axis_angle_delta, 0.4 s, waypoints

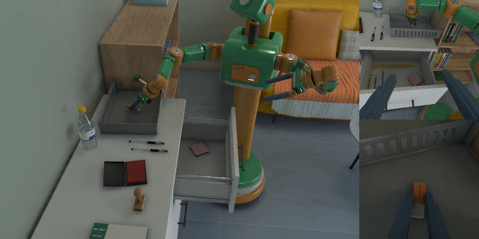R 432 -449 260, -8 -65 -75, -99 11 1, 20. L 374 129 446, -2 -86 -50, -95 -13 27, 80. Camera 1489 176 1136, -73 -27 -62, -35 94 0

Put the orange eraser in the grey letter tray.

right position: 0.0 -0.2 -1.5; rotation: -0.64 -0.01 0.76 0.2; gripper: 0.0
left position: 0.0 0.1 0.0; rotation: -0.62 0.21 -0.75 0.1
